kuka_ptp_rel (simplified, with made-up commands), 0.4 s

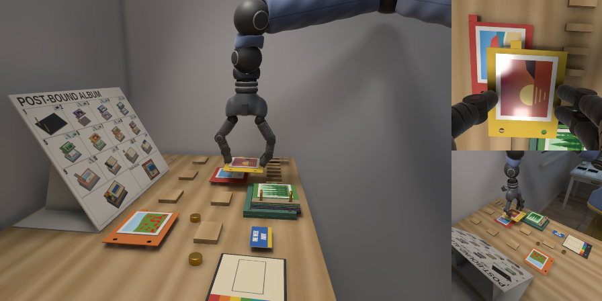R joints 124 53 -126 113 -76 14 -55, 693 -386 77, 1 -1 -100, -94 -34 0, 75, tips 0 -49 176, 15 49 178, -15 49 178. Torso joints 594. Base. Camera 347 365 295, 46 -85 -23, -88 -48 -1

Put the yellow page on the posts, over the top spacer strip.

PTP_REL {A1 1.49, A2 1.37, A3 1.69, A4 10.93, A5 -0.23, A6 -0.90, A7 9.65}
GRIP(60.7)
